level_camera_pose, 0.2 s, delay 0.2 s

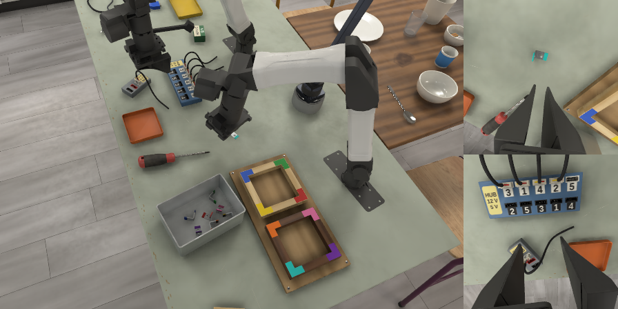R -155 750 816, 5 100 -1, 50 -3 -87, 56. L 59 777 612, -10 99 6, 74 12 -67, 16. Camera 1663, 5 83 55, 100 -7 0
R461687454505600499550497413056 L515694403490599506574512433016

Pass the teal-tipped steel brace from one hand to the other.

R481685440502600500560499420032 L518681378462592511573537443016
